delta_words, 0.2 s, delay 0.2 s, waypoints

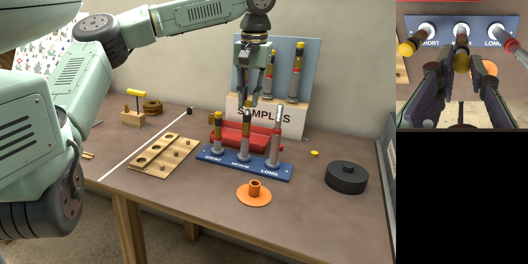R 135 272 703, 0 100 0, 90 0 -43, 20. Base. Camera 1236, 0 47 88, 100 1 0

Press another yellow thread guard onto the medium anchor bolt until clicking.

R left 1 down 31 near 1 tipaway 0 close 19 B500499500
